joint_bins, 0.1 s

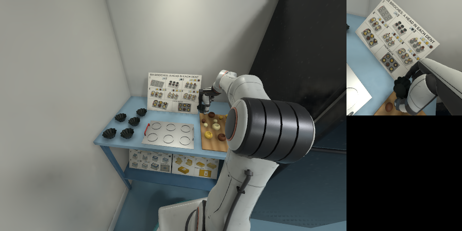R joints 24 8 98 9 48 -49, 647 -181 965, 1 0 -100, 100 0 1, 41, tips 21 23 177, 21 108 178, 9 62 98, -14 59 87, -31 57 78. Torso joints 363. Base. Head -10 39. Camera 26 141 1441, 76 -14 -63, -17 -98 0

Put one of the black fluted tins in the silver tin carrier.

122 118 140 125 123 137 50 128 128 128 128 128 128 128 128 128 128 128 128 128 128 128 128 128 128 128 128 128
